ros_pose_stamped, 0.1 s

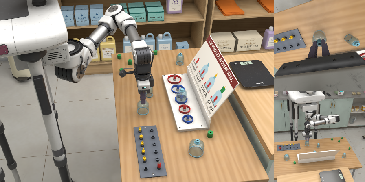R 518 -143 87, 0 0 -100, 22 97 0, 15. Base. Camera 163 -1193 991, 24 76 -61, 95 -31 -2
pose: {position: {x: 0.5178, y: -0.1434, z: 0.0870}, orientation: {x: 0.112, y: 0.994, z: -0.002, w: 0.002}}
gripper: {position: 0.0150}
base: {forward: 0.0000, left: 0.0000, turn_left: 0.000}

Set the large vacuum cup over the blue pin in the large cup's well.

pose: {position: {x: 0.5450, y: -0.1316, z: 0.1212}, orientation: {x: 0.112, y: 0.994, z: -0.002, w: 0.002}}
gripper: {position: 0.0106}
